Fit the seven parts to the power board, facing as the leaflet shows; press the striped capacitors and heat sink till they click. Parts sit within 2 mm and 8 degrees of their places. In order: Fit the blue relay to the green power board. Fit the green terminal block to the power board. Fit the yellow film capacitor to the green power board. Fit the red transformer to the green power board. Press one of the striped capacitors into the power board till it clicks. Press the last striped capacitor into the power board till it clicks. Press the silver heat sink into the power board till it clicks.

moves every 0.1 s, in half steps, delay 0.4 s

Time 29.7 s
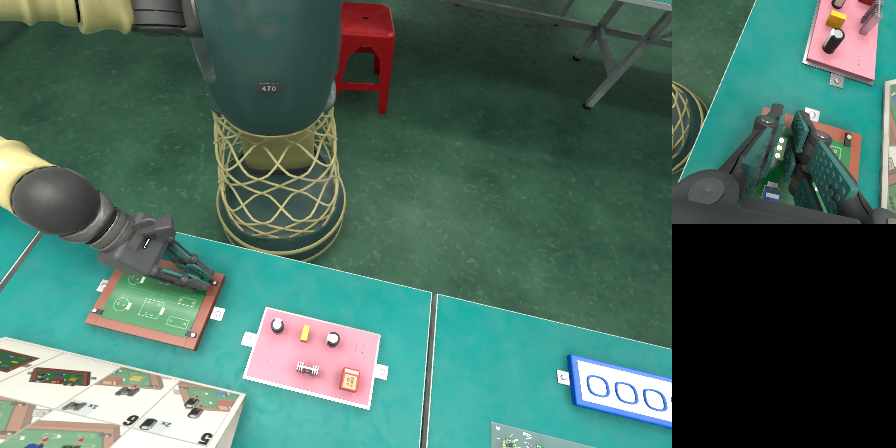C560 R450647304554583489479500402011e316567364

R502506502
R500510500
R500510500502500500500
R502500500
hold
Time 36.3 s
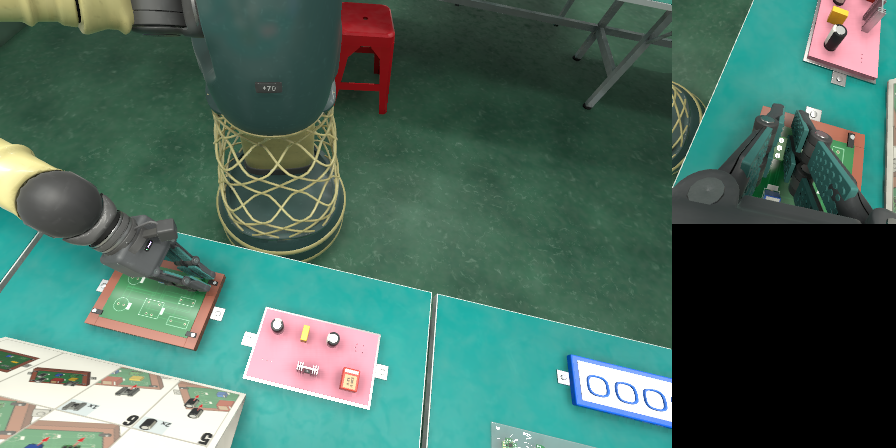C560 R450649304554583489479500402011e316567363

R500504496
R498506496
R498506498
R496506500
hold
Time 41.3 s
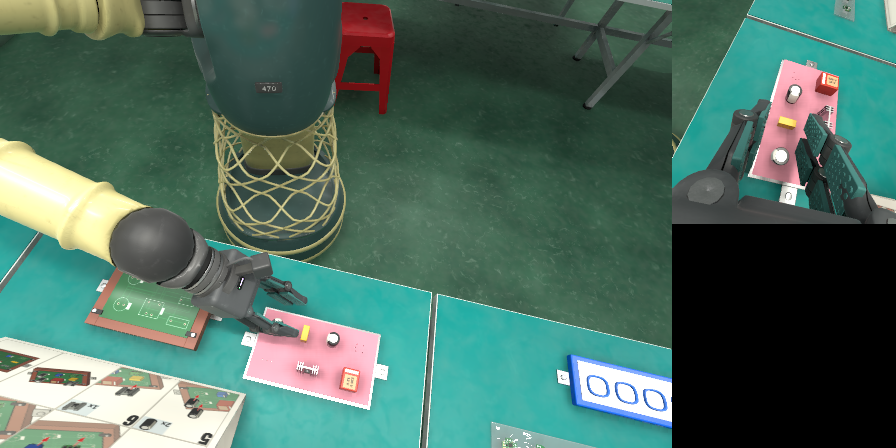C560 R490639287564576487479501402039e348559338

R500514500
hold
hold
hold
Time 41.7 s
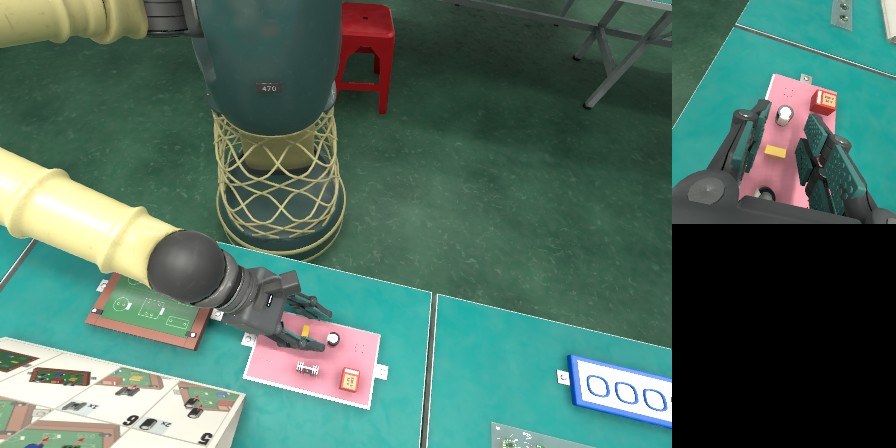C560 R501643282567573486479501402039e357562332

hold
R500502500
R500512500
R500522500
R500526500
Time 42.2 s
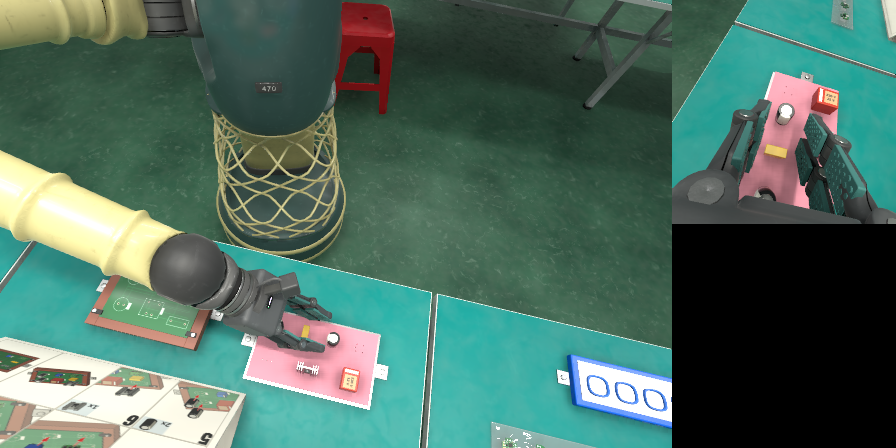C560 R501644282567573486479501402039e357563331

R500522502500500502500e508498497
R500514502e508494499
R500506500500500500460e506496499
Re500498500
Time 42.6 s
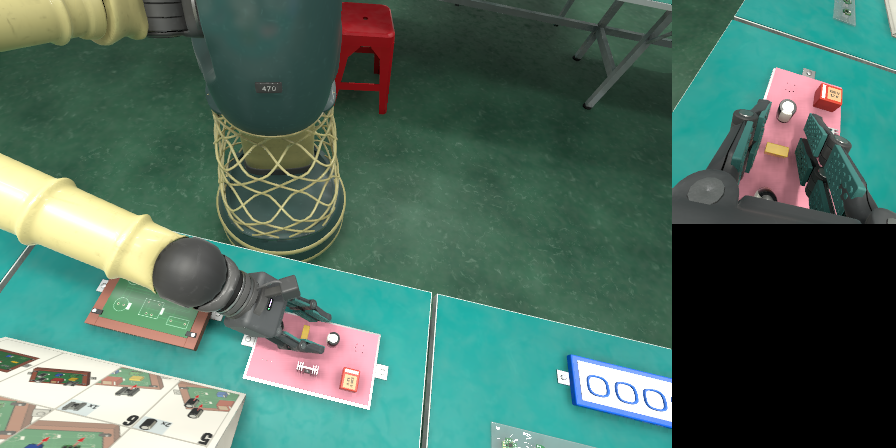C560 R501648282567573486479501402039e357564331

hold
hold
hold
R502494500
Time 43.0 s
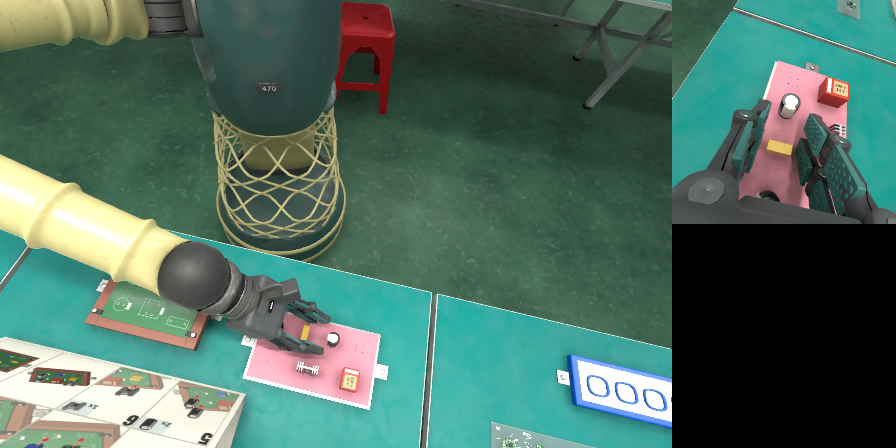C560 R501650282567573486479500402039e358564330

R502486500
R498470502
R492456503500502500500
R480452504500506502500
R465456507502510502500
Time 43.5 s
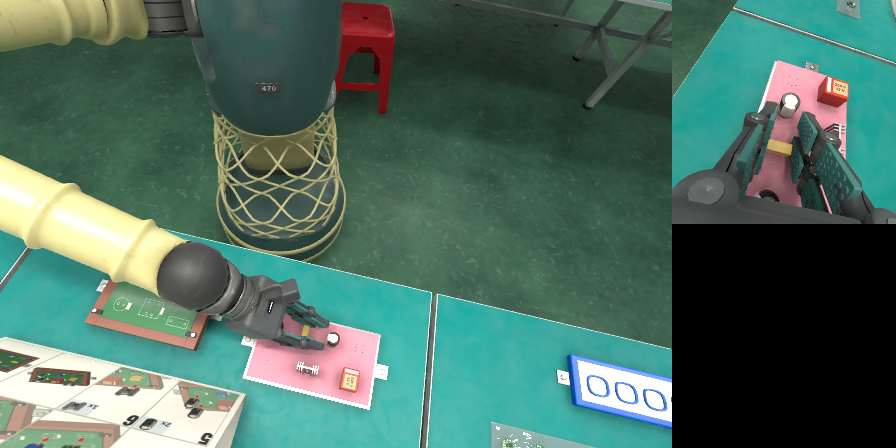C560 R501650282567573486479501402025e358564330

R449474511502518504500
R432490515501526506500
R426496515503536510500e484422555
R426498515505544511500e491428551
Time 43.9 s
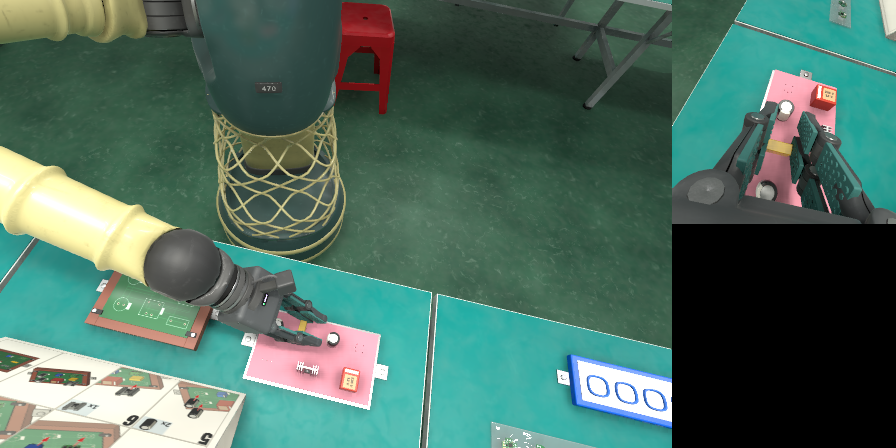C560 R498642283566574485477500403025e356559334

R431500511505548511500e499432548
R435500510505550509500e494454538
R439500510505554507500e489474527
R435500510504560504500e488482523
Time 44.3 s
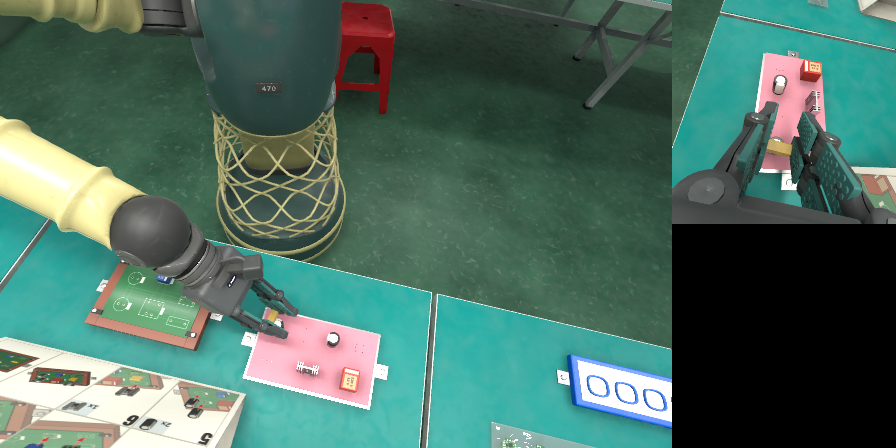C560 R485638285559576474459501409025e350546344

R435500510502562504500e492486517
R435500512498568502500
R434500513494576499500
R436504516490578499500
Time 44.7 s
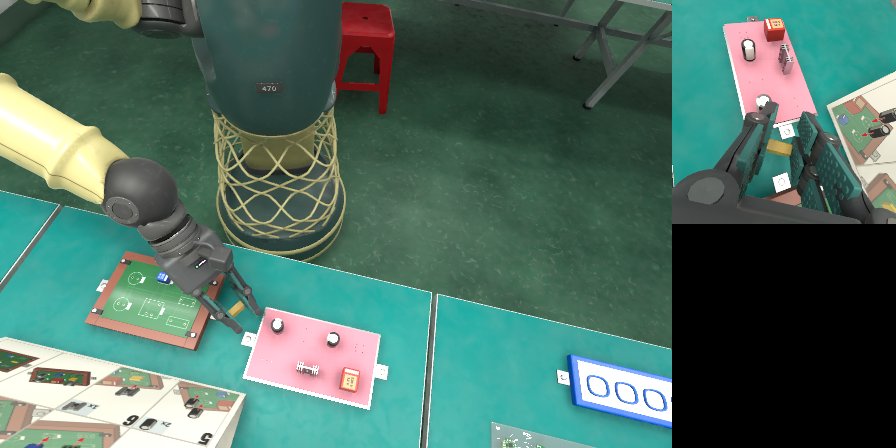C560 R470639288543580458429501430025e347537352

R442508516486574501500
R452516513486564503500
R471528509490544503500
R487534505496522504500
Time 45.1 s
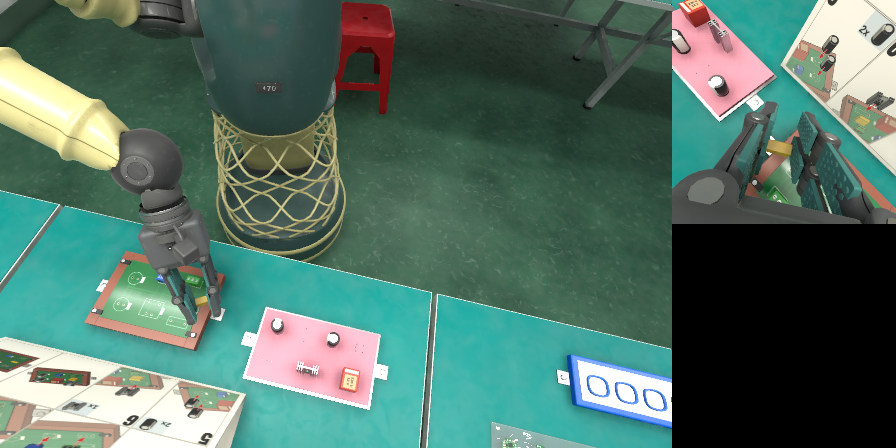C560 R456639291517580442404501473025e346534356

R496526502
R500514502500502500500
R502504502500502500500
hold
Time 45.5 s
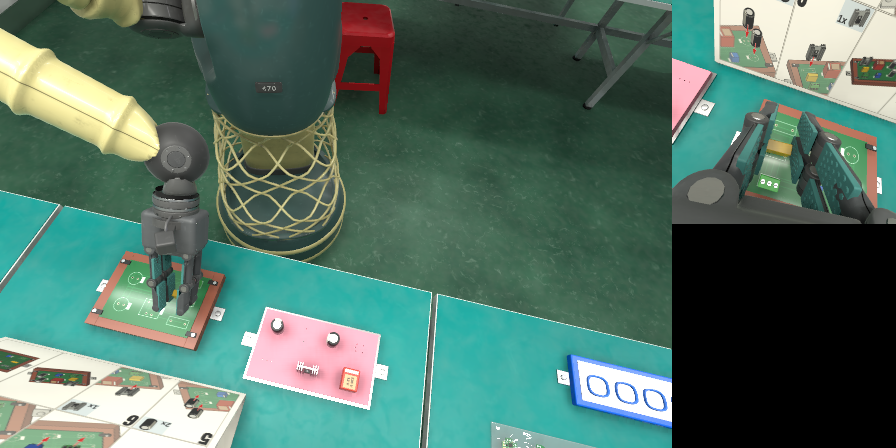C560 R445642294489574434402501517025e354533351

hold
R500500500
R500502500
R500506500500498500500
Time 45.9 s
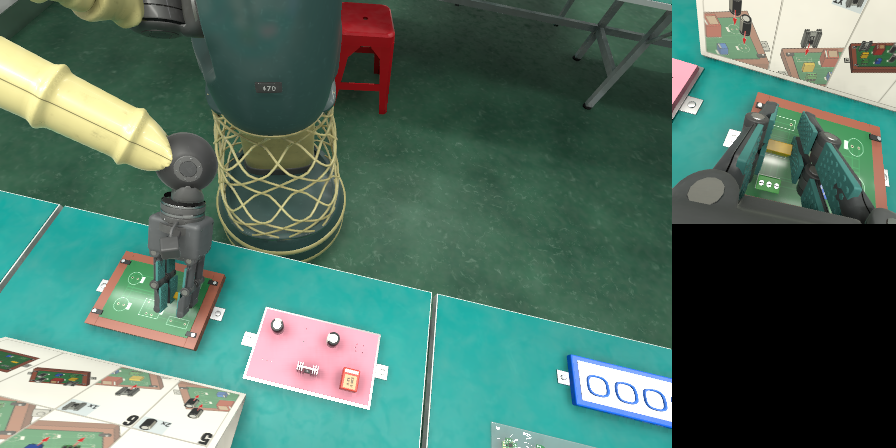C560 R445646294486574434402500521025e356534348

R500508500
R500506500
R500504500
R502504500
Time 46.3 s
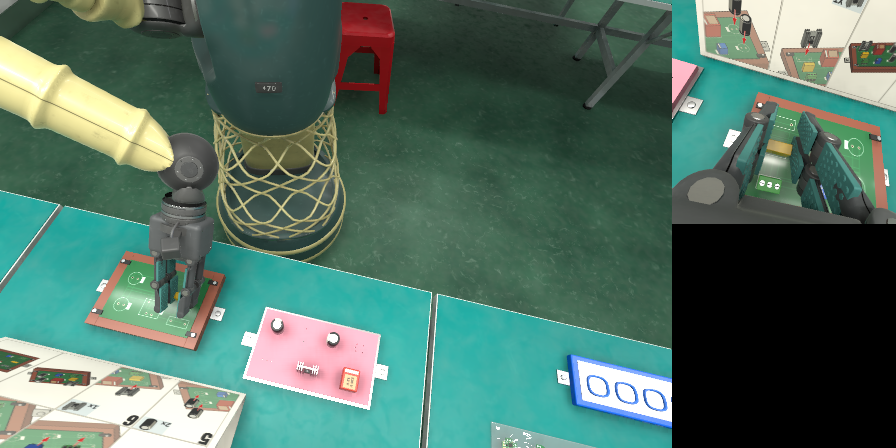C560 R445646294486574434402500521025e357534348

hold
hold
R502502502
R500506502
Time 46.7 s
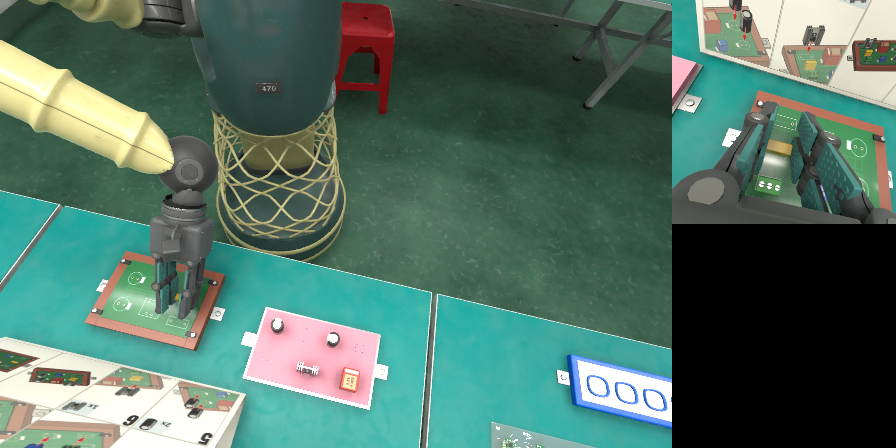C560 R445647294486574434402500521025e356535348

R500508500
hold
hold
R500502500500500500515
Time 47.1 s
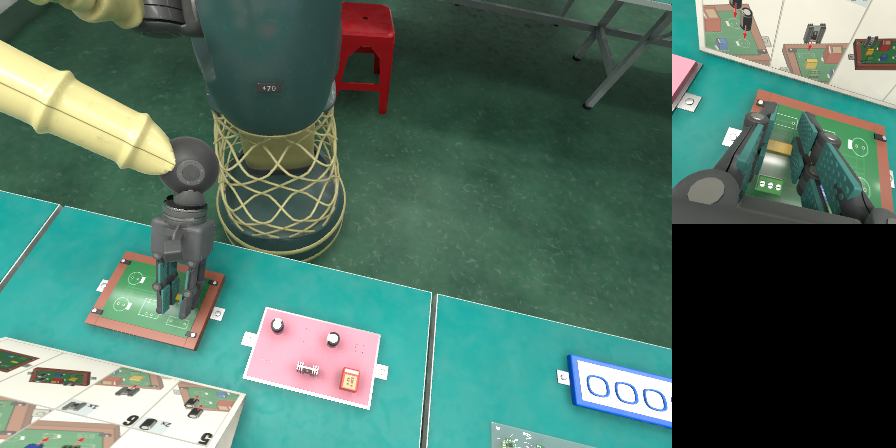C560 R445648294486574434402500521025e357535347

R500502500500500500513
hold
hold
hold
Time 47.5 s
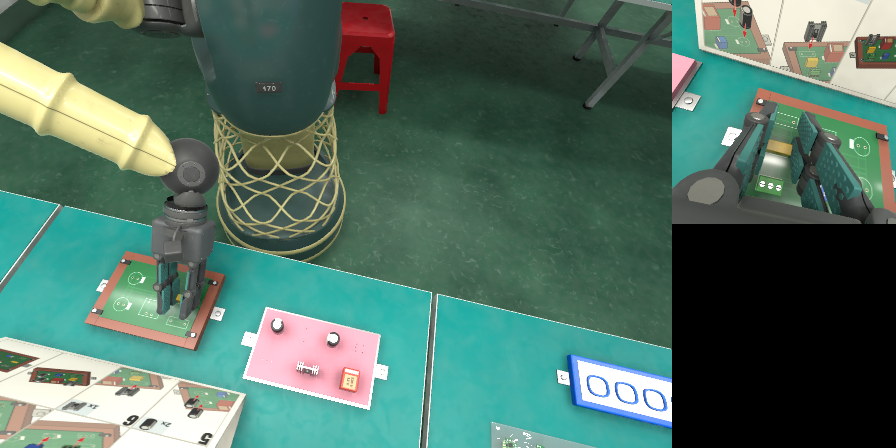C560 R445649294486574434402500521025e357536347

R502494500
R502484500
R504466498502498500500
R513452495504492500500
R534450485508480499500
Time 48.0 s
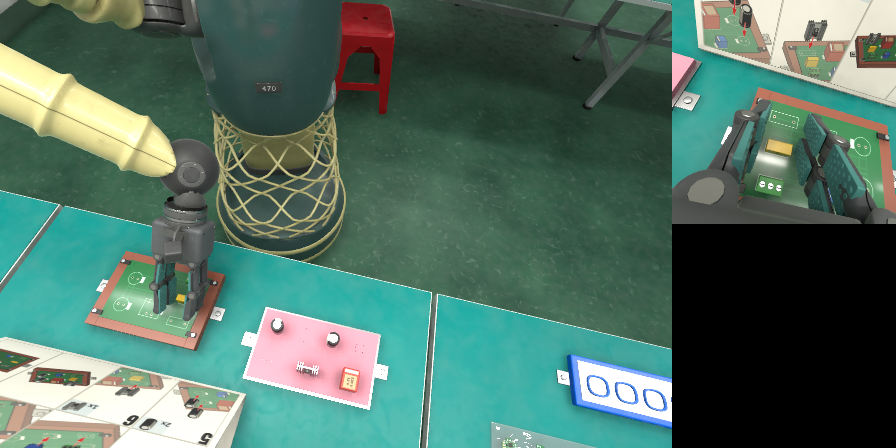C560 R445649294486574434402500521038e357536347

R557460474514466497509
R582478460520452500500
R601492454520442502500
R613498451518436502500
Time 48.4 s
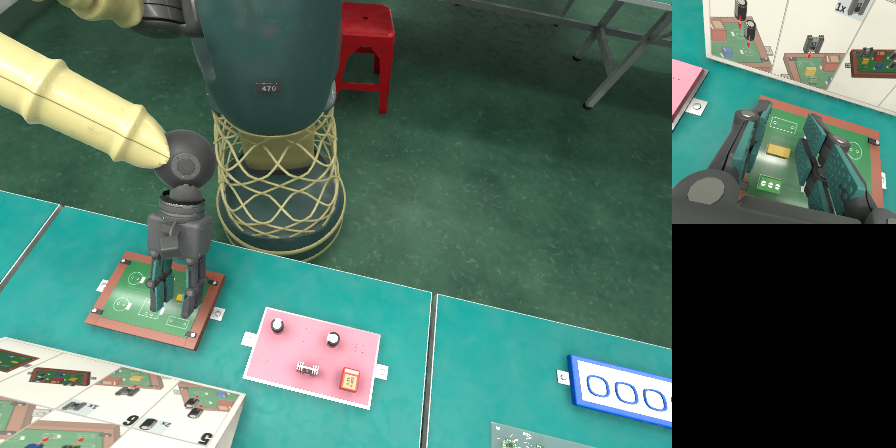C560 R446642293488575434402500518038e355532350

R615500453512432501500e535532455
R615500455504430498500e533544451
R617500457498430496500e531552449
R615500459491432489500
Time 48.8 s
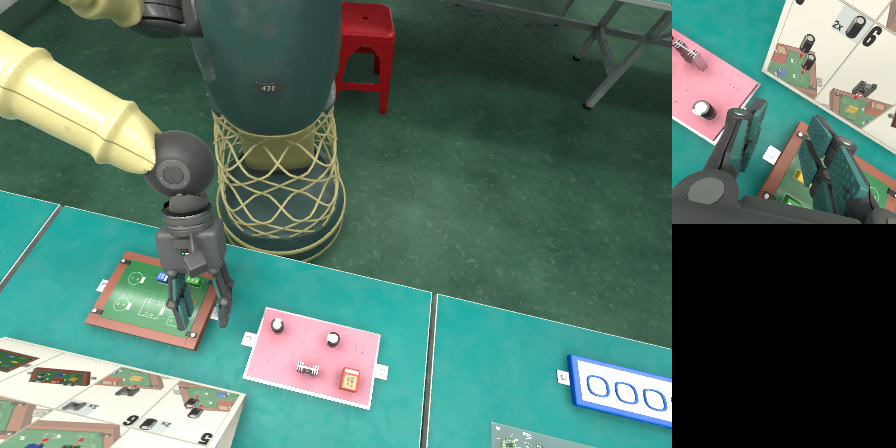C560 R462637286508583444401499485047e358531350

R608500463486434482500
R594500465486440479500
R586500468486444475500
R575504471487450473500
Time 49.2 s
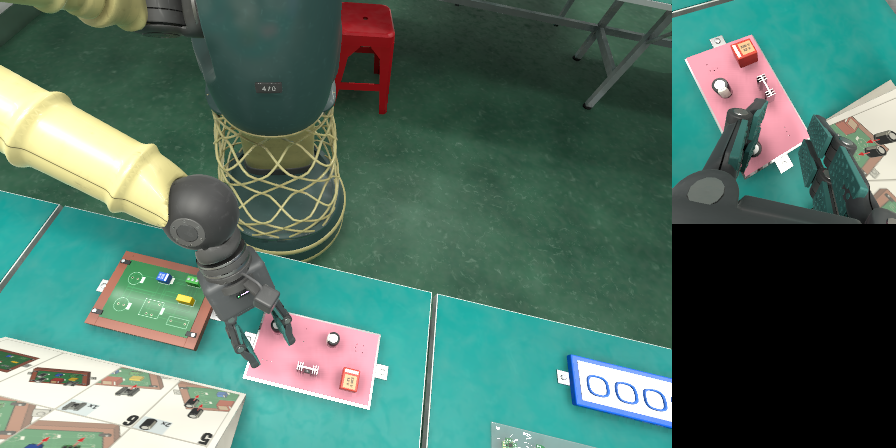C560 R484637277529586457417500444047e367539339

R563512474490456475500
R544522480494468479500e499606468
R525534488495482485500e502572480
R512528497e499544490
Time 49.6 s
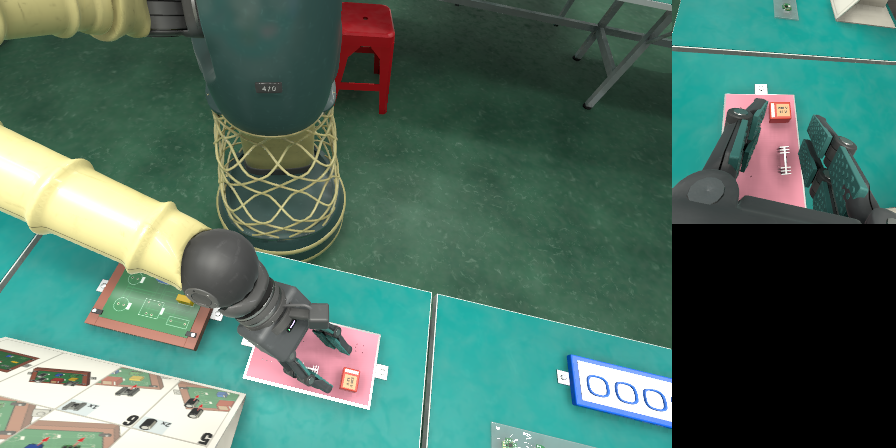C560 R506636269555578470451501413047e369558328

R504520500e498524496
Re500510498
hold
R500500502
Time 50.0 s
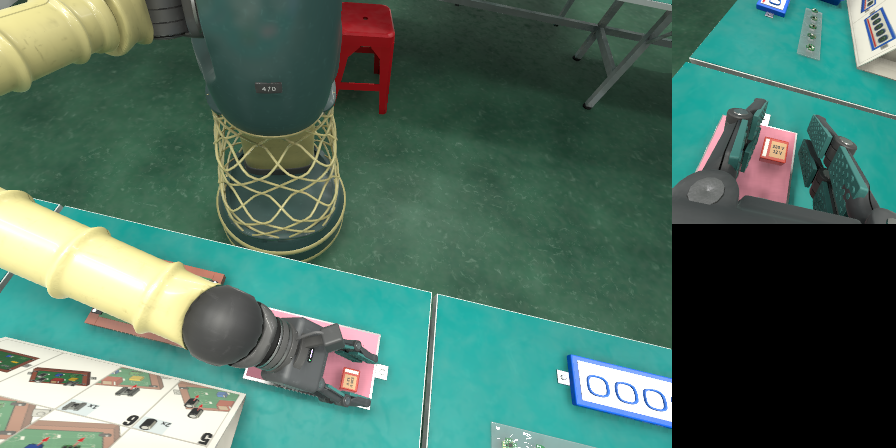C560 R519640264574566484478501402047e369579321

hold
hold
R502510500
R502522500
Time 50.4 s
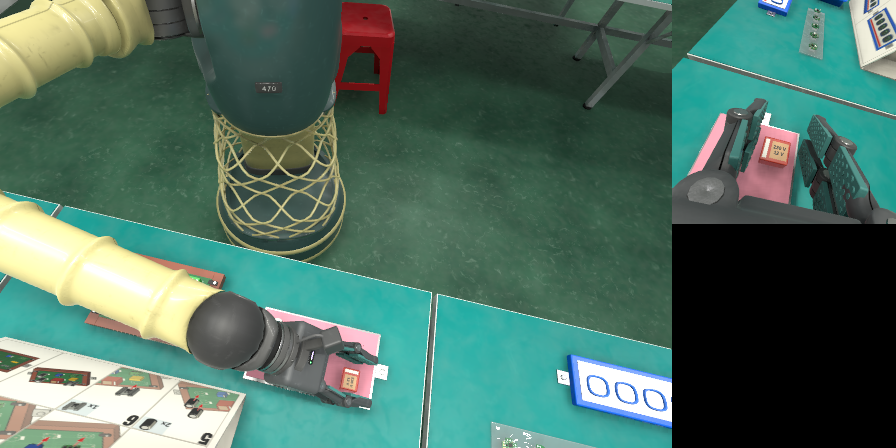C560 R519643264575565484479501402047e368582320

R502528500
R500526502
R500518502500498500500
R500510500500498500460
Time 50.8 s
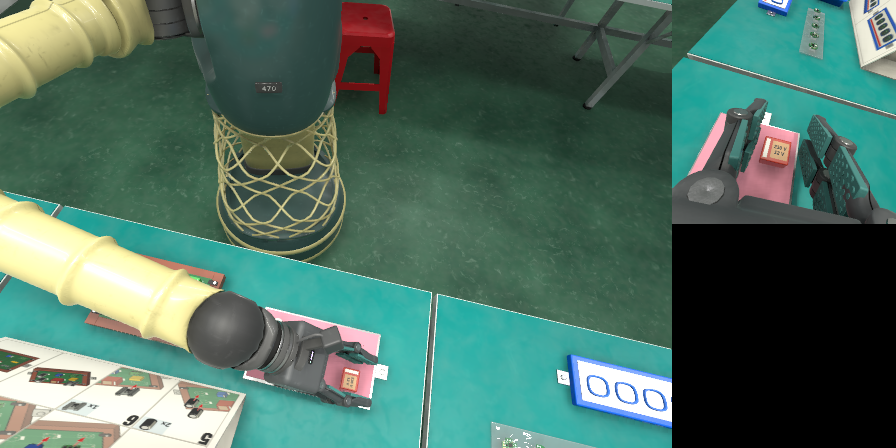C560 R519643264575564484479501402047e368583320

R500504500500500500460
R502500500500500500460
R502500500500500500490
R500500500500500500490
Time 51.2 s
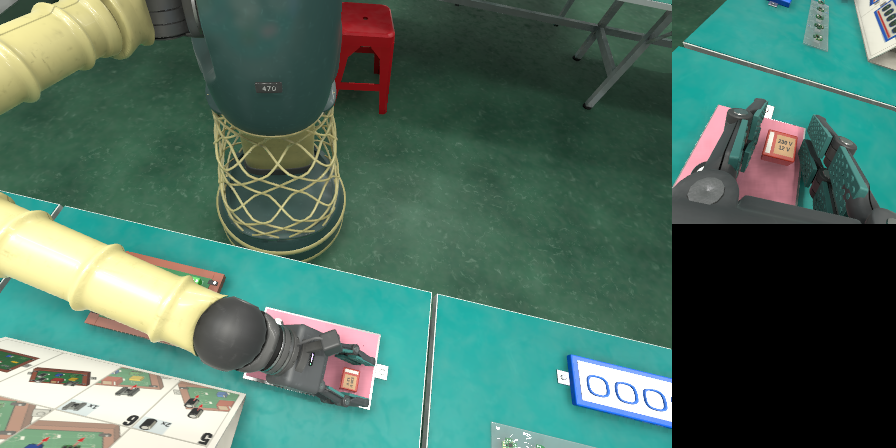C560 R519649264575565485479501402047e369586320

R500496500500500500490
R500490500
R500476502
R498460502
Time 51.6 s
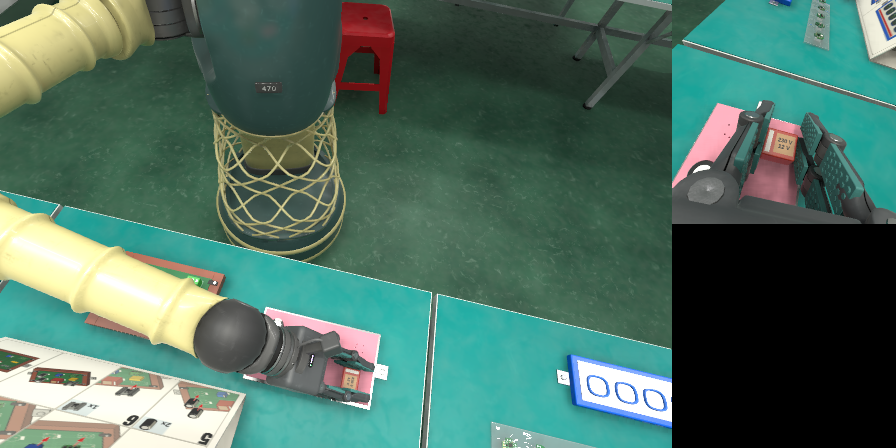C560 R519650264575565485479501402032e369586320

R483450506500502500500e480466514
R467448511500504500500e470456521
R442458516500510500500e446454533
R421478524500514502500e436452542
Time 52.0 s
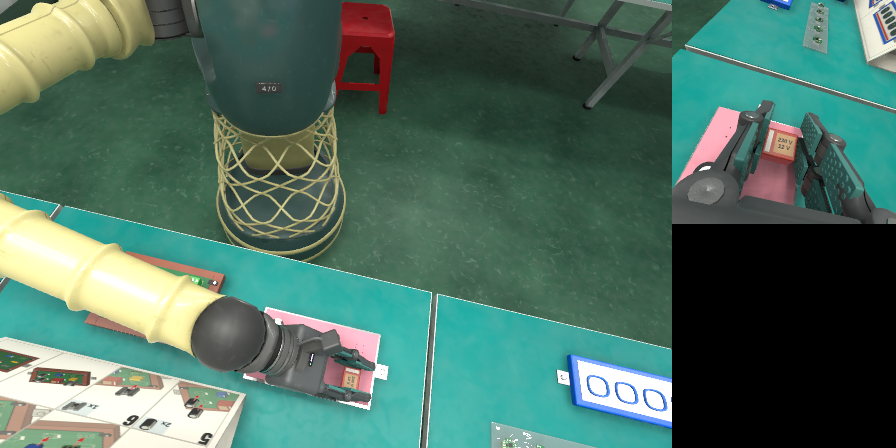C560 R519646264575565485479501402032e368585320

R407492529500520500500
R402496530500526500500
R407498529502530502500
R415498526502532502500
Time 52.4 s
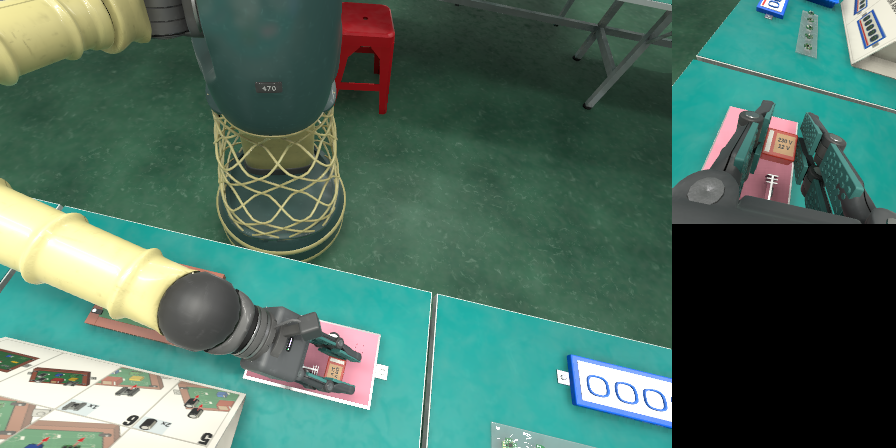C560 R512637266574564481475501403032e362576325

R419500526502534502500e447474549
R413502525500540502500e423530543
R405502525500546502500e417550542
R401500526500552500500e425548543
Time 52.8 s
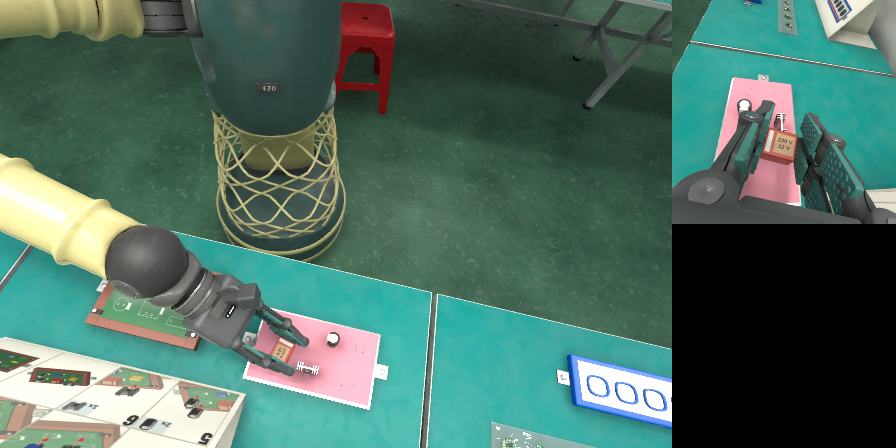C560 R489636273569564466455501411032e347562337

R403498528500560502500e438538538
R400500530500568502500e459526528
R398500530500574502500
R398498530500578502500
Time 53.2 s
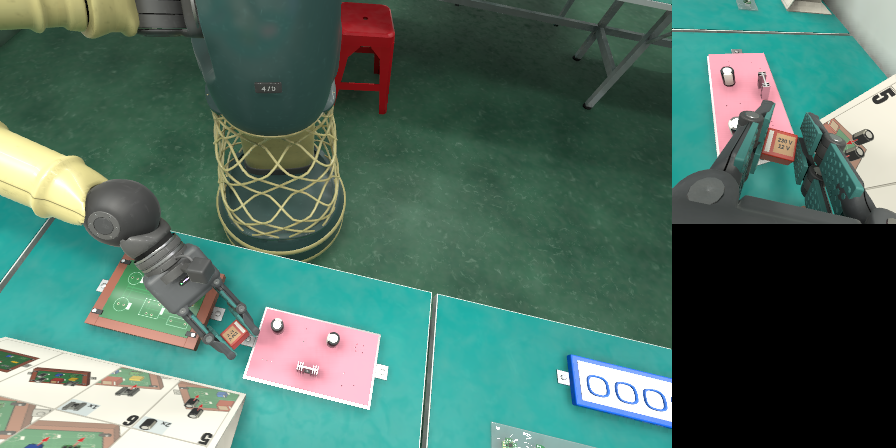C560 R469636279555565447430501428032e332563348

R405500529500578502500
R421510522500568502500
R440522518500556502500
R465532511502536504500
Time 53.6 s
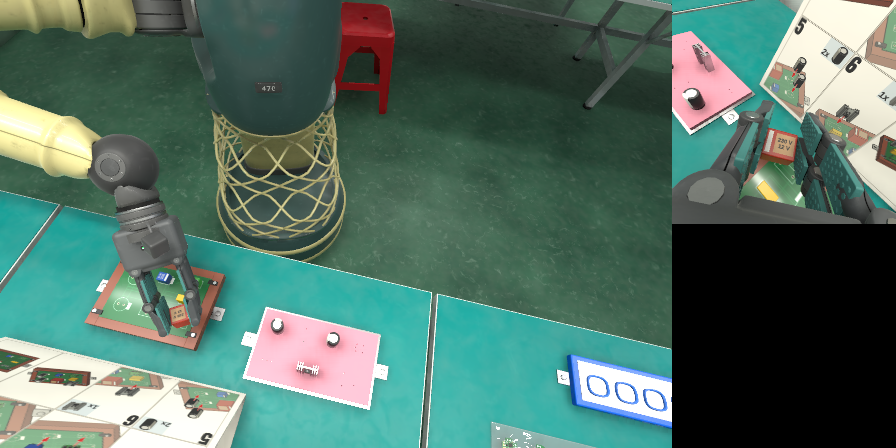C560 R450637285528565429407501464032e322569355

R483536504502518504500
R494528501500508502500
R500518502
hold
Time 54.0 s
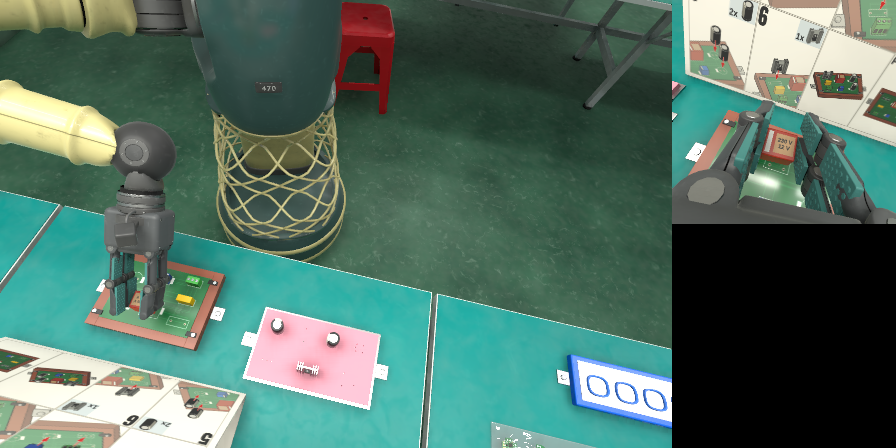C560 R432640291489565424401502515032e324568354

hold
hold
R500500500
R500504500
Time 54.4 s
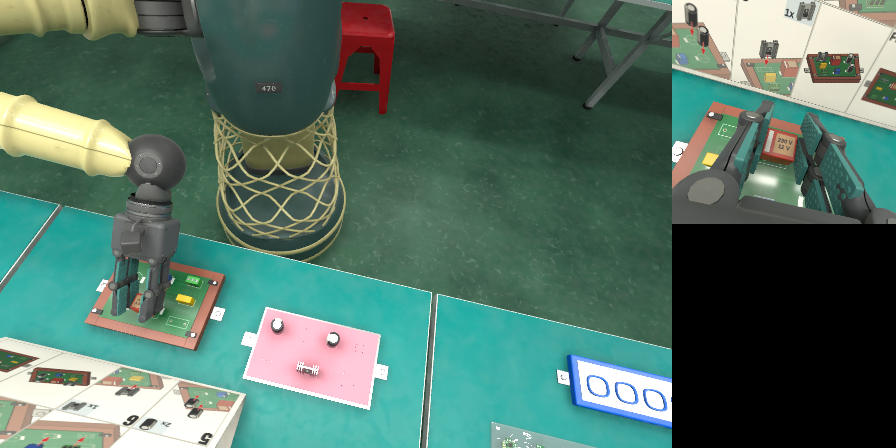C560 R430645291484565425402500521032e327570350

R500506500
R500506500
R500506502
R502504502
R502502500
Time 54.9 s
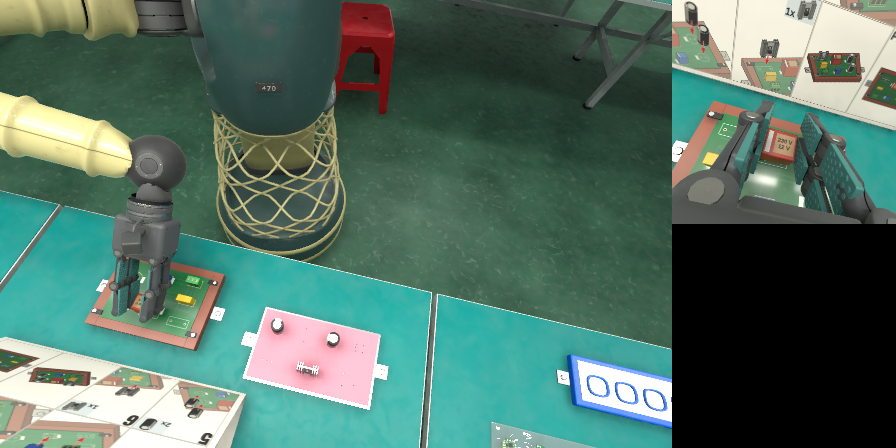C560 R431645291484565425402500521032e327570350

hold
R502502502
R500504502
R500508500
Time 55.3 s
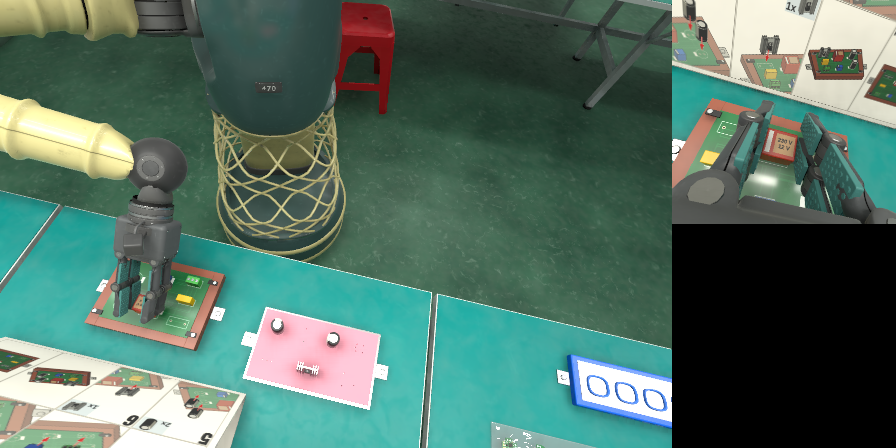C560 R430647291484565425402500521032e327571350

hold
hold
R500502500500500500514
R500502500500500500512
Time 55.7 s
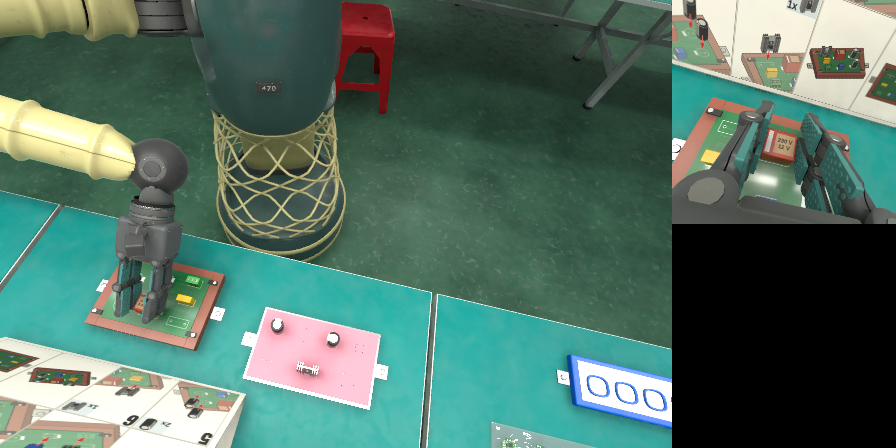C560 R431647291484565425402500521032e327571349

hold
hold
hold
R502496500
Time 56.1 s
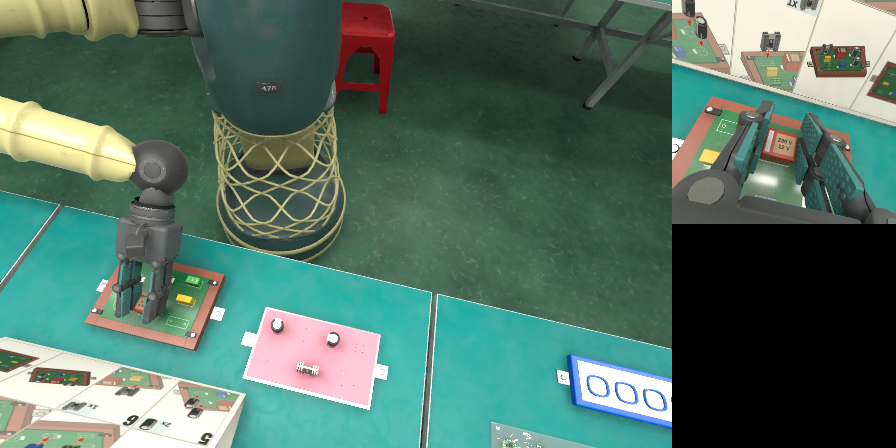C560 R431648291485565425402500521037e327571349

R502490500
R500476500
R502464500
R510460501500496500500
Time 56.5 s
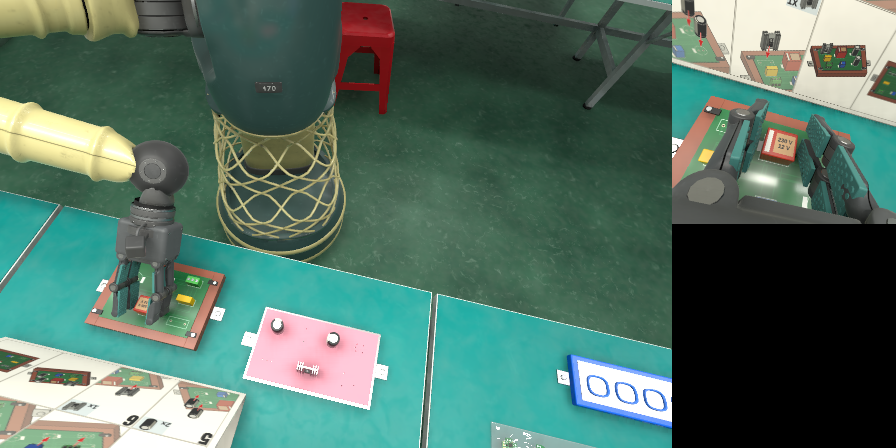C560 R430648291485565425402500521044e327571349

R522464498500488500492
R545478494502476500500
R569490491502464500500
R592496487502452500500e516504485
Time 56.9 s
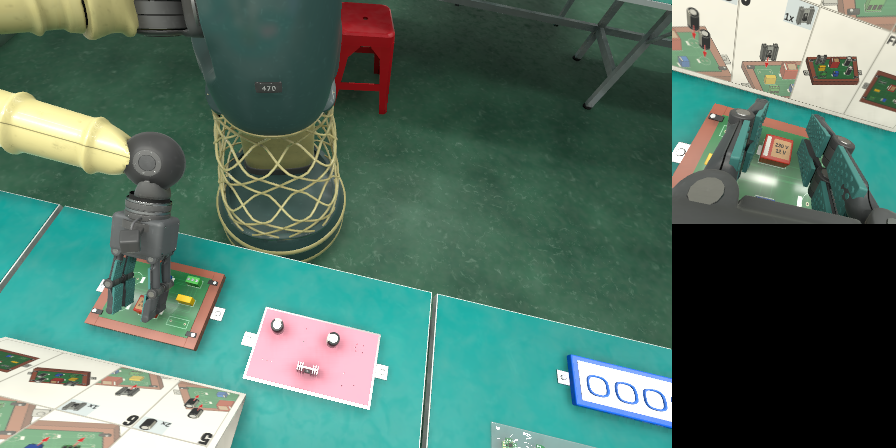C560 R431642291485565425402500520044e326569351

R608498487500444498500
R616498488500438498500
R618500488502436500500
R618500488502438500500
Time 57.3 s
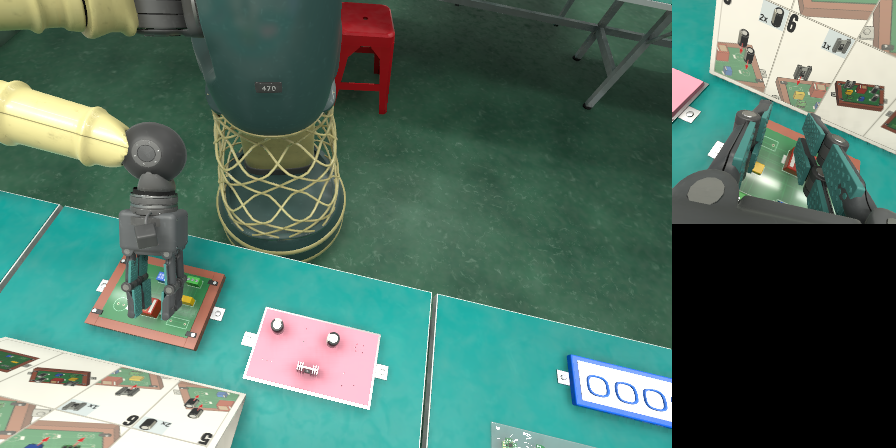C560 R440638290497565424400500504036e328566350

R612500487500440498500
R596502490500448498500
R577504492500458498500
R551510495500472498500
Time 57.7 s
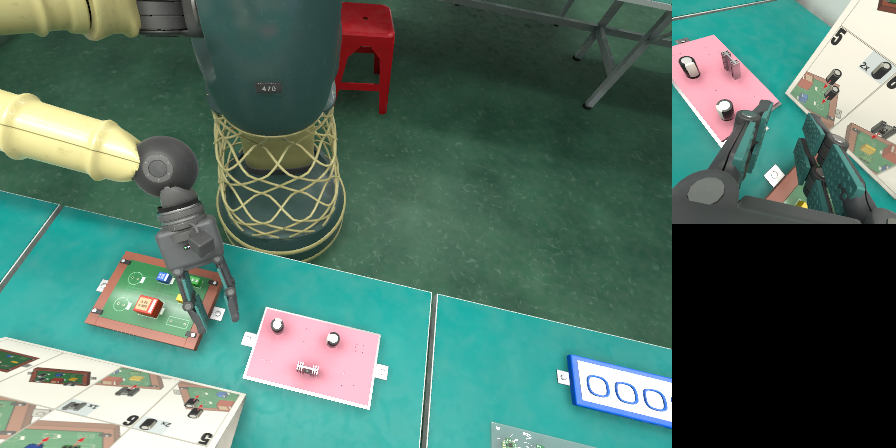C560 R464638287528566431408500462036e334566345

R526518499500484498500
R510516501
R504510498
R502506500
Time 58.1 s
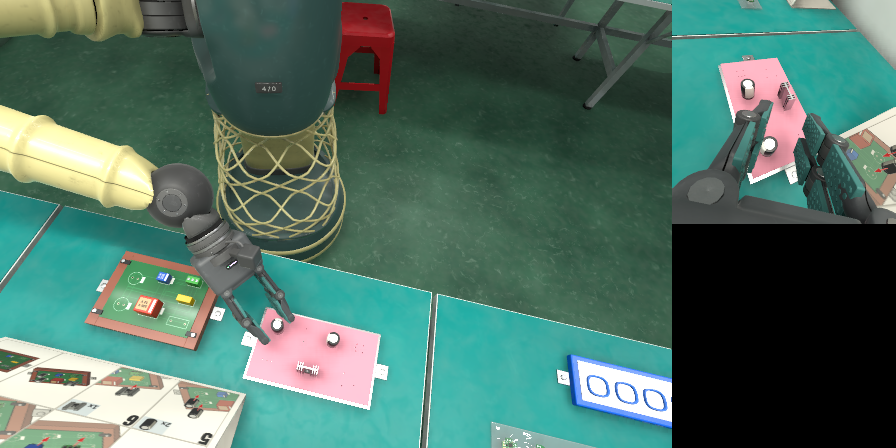C560 R486639284553567448430500429036e343563340

hold
hold
hold
R500514500
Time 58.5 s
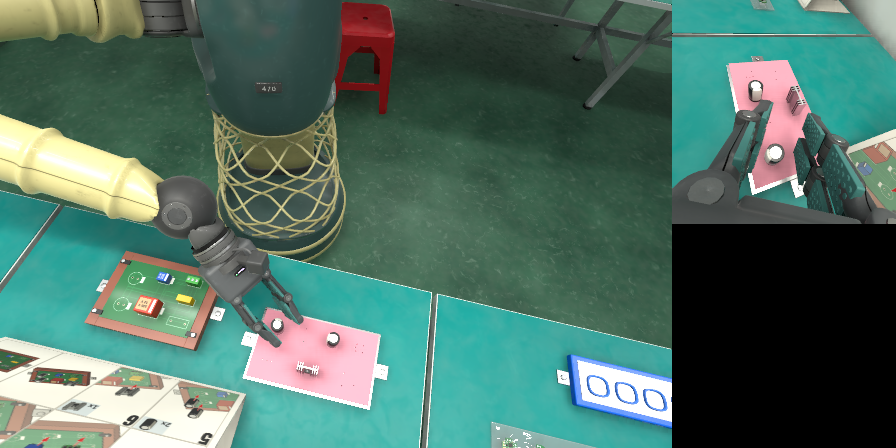C560 R488642284556566450433501426036e345564338

R500526500
R500530500
R502526500500498502500
R502518500e499514494
